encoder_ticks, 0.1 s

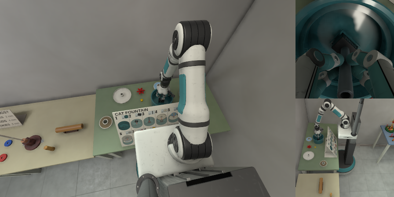R joints 5 43 118 -1 19 -70, 499 -36 104, 0 0 -100, 40 92 -1, 15, tips 0 -16 146, 16 -5 147, 10 12 147, -9 12 146, -14 -4 147. Torso joints 827. Base. Head -10 60. Camera 9 175 957, 49 -9 -87, -17 -98 0
2102,2539,3386,2041,2268,1247,15,0,-16,146,16,-5,147,10,12,147,-9,12,146,-14,-4,147,827,0,0,2048,1934,2729

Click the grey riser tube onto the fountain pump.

2101,2519,3394,2042,2281,1247,26,0,-24,145,23,-7,146,15,19,146,-14,17,145,-21,-7,146,827,0,0,2048,1934,2729
